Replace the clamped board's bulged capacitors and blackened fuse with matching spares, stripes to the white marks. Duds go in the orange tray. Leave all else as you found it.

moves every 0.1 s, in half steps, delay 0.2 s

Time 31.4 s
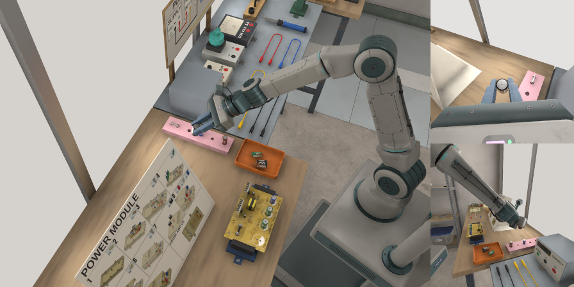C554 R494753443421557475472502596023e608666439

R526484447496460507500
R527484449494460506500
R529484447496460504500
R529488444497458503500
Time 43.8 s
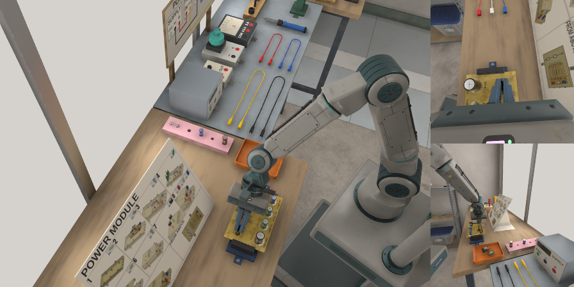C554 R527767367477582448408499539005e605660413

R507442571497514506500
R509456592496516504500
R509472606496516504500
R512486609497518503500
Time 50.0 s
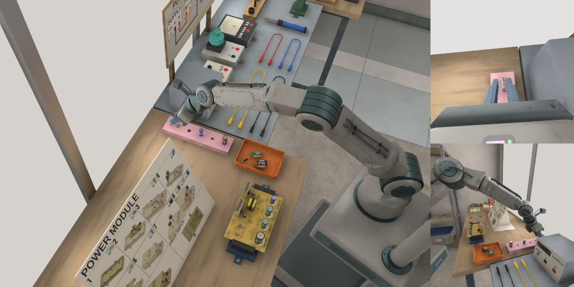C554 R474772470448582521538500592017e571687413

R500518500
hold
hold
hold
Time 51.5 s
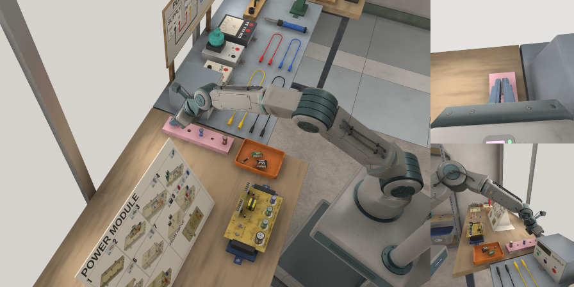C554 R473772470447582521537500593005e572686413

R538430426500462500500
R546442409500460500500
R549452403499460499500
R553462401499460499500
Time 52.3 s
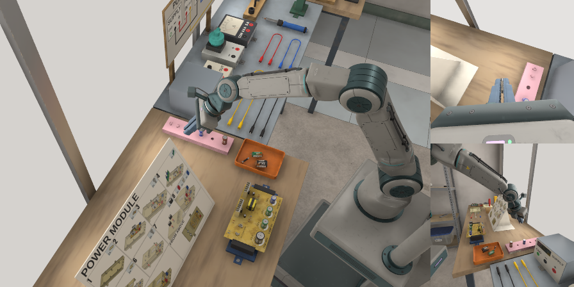C554 R490750437443582491485500599005e598663411

R559492396500458500500
R559496396499460499500
R559500396499460499500
R559504398500460500500
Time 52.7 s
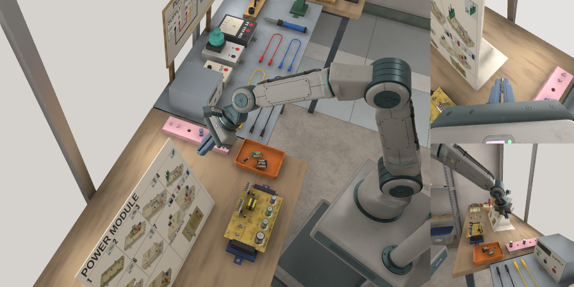C554 R501748414448582476457500590005e608658409

R559510398500460500500
R559516398499460499500
R557524400499460499500
R557534403500460500500
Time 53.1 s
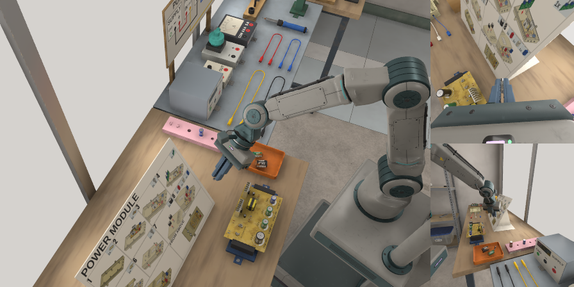C554 R513749393457582462433500574005e614656406

R555544408500462500500
R545556427500464500500
R534562447500468500500
R519556468500476500500
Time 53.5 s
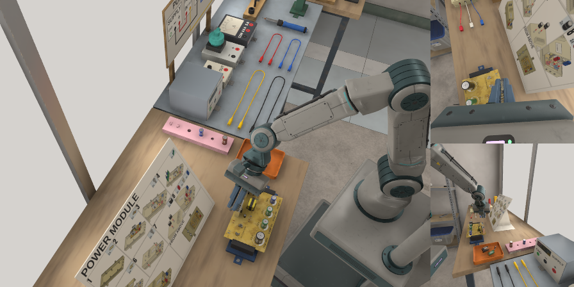C554 R524757373470582452415500553005e611656404

R511542486500484500500
R504522496500492500500
R501508501
hold
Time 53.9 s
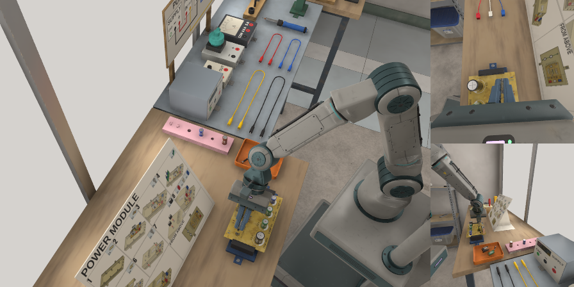C554 R528767367478582448408500539005e605659405

hold
hold
R499502499
R497506500
R497510500
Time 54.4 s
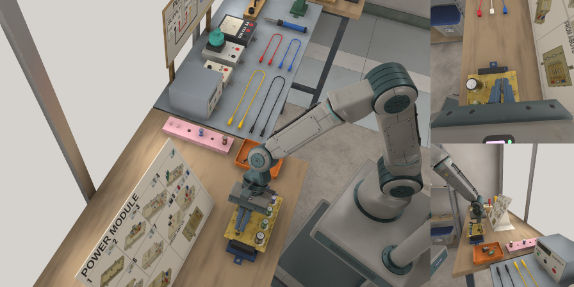C554 R528768367478582448408500539005e605659405

R499508501
R500504500
R500502500
hold
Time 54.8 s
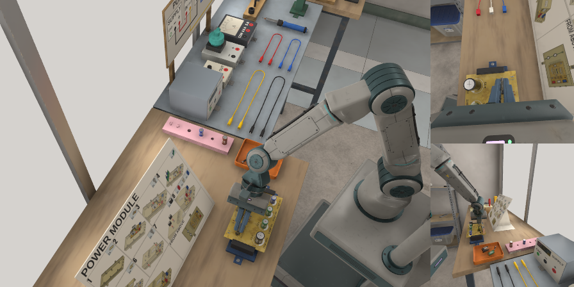C554 R527769367478582448408500539005e603660406

hold
hold
R501504501500498500500
R501506501
R500510500
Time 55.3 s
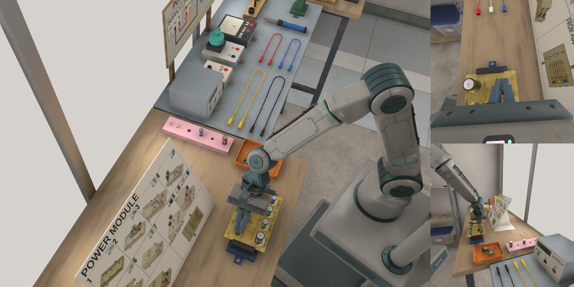C554 R527770367478582448408500539005e603660406

R500514497
R500518497
R500520497501500499500
hold
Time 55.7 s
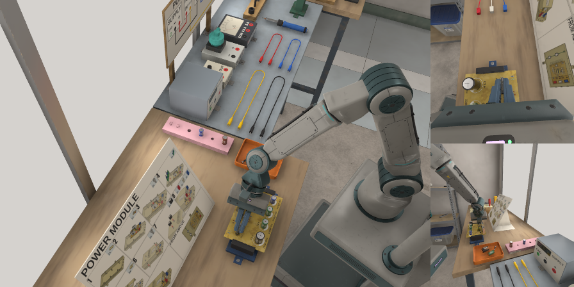C554 R527771367478582447407499538005e602661406

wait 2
R501512499
R500508500
R500502500
R501498501
hold
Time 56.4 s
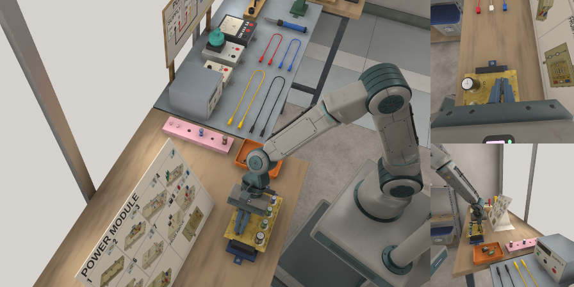C554 R527771367478582447407500538005e602661406

hold
R501498501500500500510
R501498501500500500509
hold
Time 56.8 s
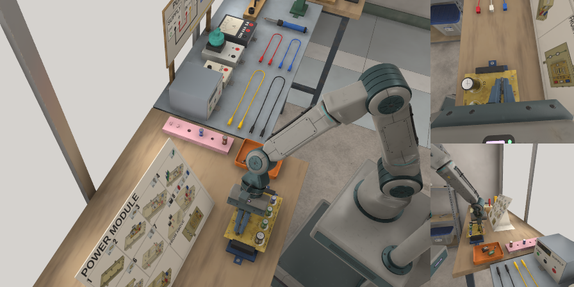C554 R527771367478582448408500538013e602661406

hold
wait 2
R500482500
R501460499
R506436494494500503500
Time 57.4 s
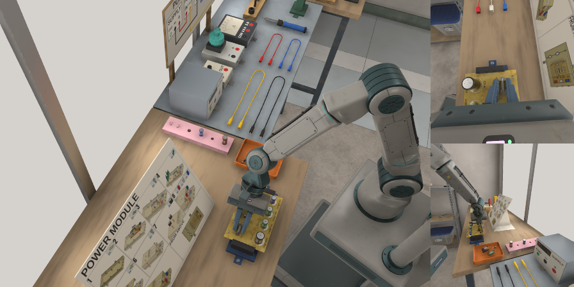C554 R528770367479582448408500538014e603660406

R511420488490500504540
R517412483486500506540
R522410477485500505540
R522420477485500505540
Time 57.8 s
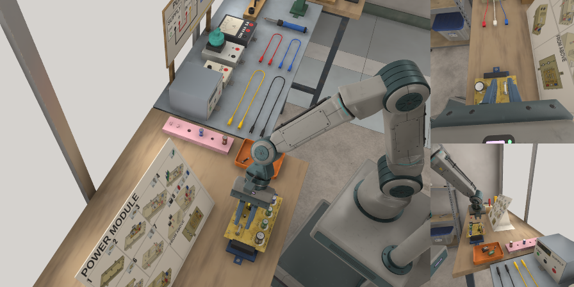C554 R530754364476578443408499538052e614655405

R519432480487500504540
R514450486490500504519
R508464491493500502500
R504482496
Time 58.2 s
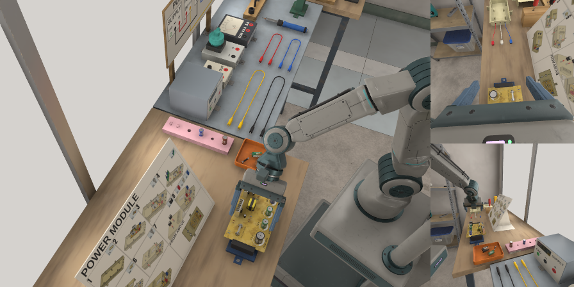C554 R534740360473572436408500538110e625652403

hold
R500500500
hold
hold
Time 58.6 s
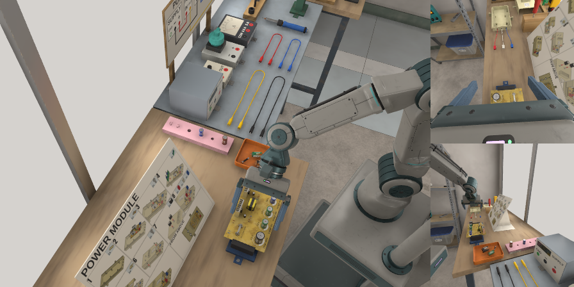C554 R534737360473571435408500538110e626652403

hold
hold
hold
hold
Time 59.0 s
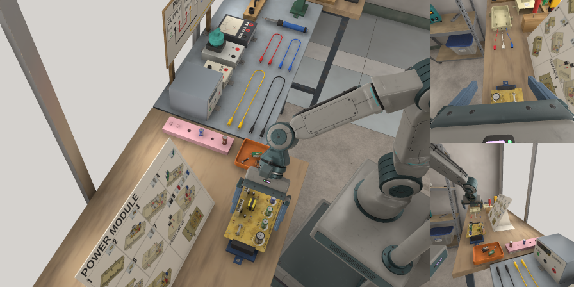C554 R534737360473571435408500538110e626652403

hold
hold
hold
hold
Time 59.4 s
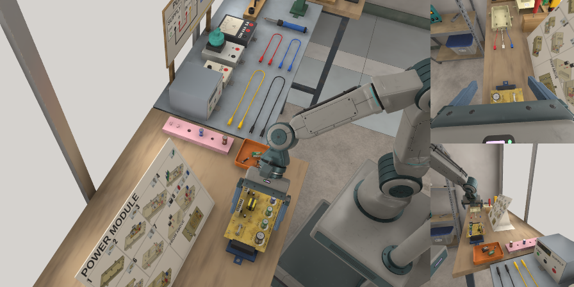C554 R534737360473571435408500538110e626652403

done
